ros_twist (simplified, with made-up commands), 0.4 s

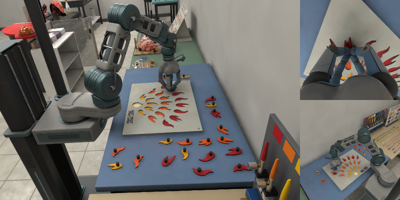R 489 250 34, 0 0 -100, -18 -98 0, 6, tips 0 -12 157, 12 0 156, 0 13 157, -13 0 156. Base. Camera 459 -831 642, -7 84 -53, 100 2 -9

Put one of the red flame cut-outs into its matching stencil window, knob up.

twist: {linear: {x: 0.001, y: 0.004, z: -0.006}, angular: {x: 0.00, y: 0.00, z: 0.00}}
gripper: {position: 0.000}
thumb: {thumb_x: 0.000, thumb_y: 0.000, thumb_z: 0.000}
index: {index_x: 0.000, index_y: 0.000, index_z: 0.000}
middle: {middle_x: 0.000, middle_y: 0.000, middle_z: 0.000}
ring: {ring_x: 0.000, ring_y: 0.000, ring_z: 0.000}
cmd_vel: {linear: {x: 0.000, y: 0.000}, angular: {z: 0.000}}
